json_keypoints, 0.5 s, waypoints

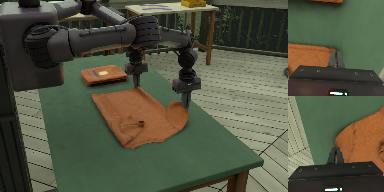R 614 -156 74, 3 0 -100, -100 -2 -3, 4. L 526 205 34, 2 0 -100, 100 2 2, 4. Base. Camera 24 -1145 664, 34 84 -43, 93 -37 0
{"right": {"points": [610.8, -156.2, 194.2, 625.8, -156.0, 74.6, 601.9, -156.5, 74.0]}, "left": {"points": [523.5, 205.2, 153.6, 538.1, 205.5, 33.9, 514.0, 205.0, 33.4]}, "base": [0.0, 0.0, 0.000]}

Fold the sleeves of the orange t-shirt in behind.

{"right": {"points": [549.1, -157.1, 235.1, 576.0, -156.6, 117.4, 550.8, -157.1, 114.4]}, "left": {"points": [492.4, 205.2, 166.4, 521.5, 205.4, 49.2, 495.6, 204.9, 45.7]}, "base": [-0.1, 0.0, 0.000]}
